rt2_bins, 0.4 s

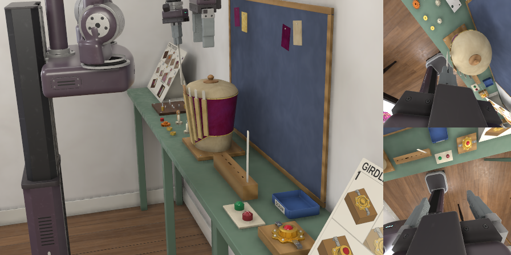R 314 -258 525, 0 0 -100, 0 -100 0, 94. L 387 470 421, 4 -11 -99, 74 -66 10, 1. Base. Camera -20 -1634 726, 20 93 -30, 98 -22 -3

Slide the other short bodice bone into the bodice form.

0 128 128 128 128 128 128 0 139 142 130 128 128 126 254 128 128 128
